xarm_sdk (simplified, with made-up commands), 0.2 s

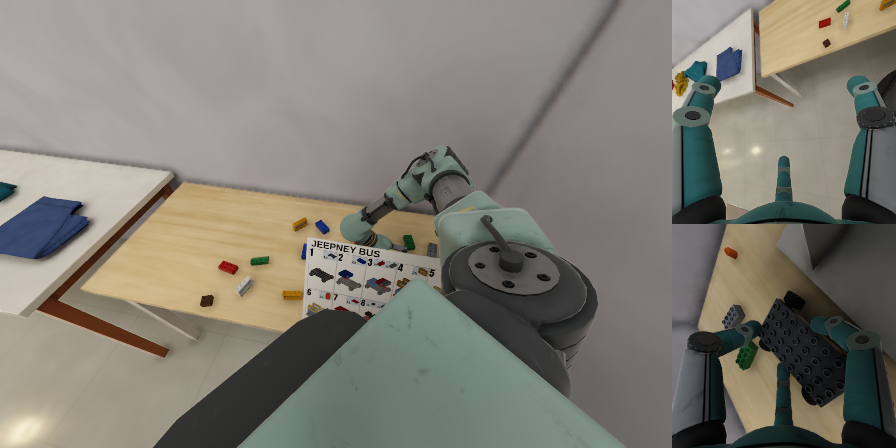R 274 -492 59, -47 -48 -74, 51 54 -67, 66, tips 0 -37 147, 38 20 147, -38 21 148. L 347 464 496, 66 -35 -66, -56 -82 -12, 142, tips 0 82 147, 71 -41 147, -71 -41 147. Base. Head -41 49. Camera 83 -50 764, 49 -43 -76, -65 -76 0
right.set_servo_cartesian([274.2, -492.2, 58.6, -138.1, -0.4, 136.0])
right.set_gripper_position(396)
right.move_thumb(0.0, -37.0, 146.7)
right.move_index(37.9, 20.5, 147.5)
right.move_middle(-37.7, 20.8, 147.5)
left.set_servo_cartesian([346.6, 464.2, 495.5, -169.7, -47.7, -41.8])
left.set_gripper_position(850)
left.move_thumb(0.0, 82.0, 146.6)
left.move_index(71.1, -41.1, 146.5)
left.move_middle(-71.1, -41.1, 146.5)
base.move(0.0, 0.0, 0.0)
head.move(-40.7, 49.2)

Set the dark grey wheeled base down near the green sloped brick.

right.set_servo_cartesian([274.4, -492.1, 81.4, -138.0, -0.4, 136.0])
right.set_gripper_position(312)
right.move_thumb(0.0, -37.8, 146.8)
right.move_index(28.4, 22.3, 146.5)
right.move_middle(-28.2, 22.7, 146.5)
left.set_servo_cartesian([346.5, 464.3, 495.5, -169.7, -47.7, -41.8])
base.move(0.4, 0.0, 0.0)
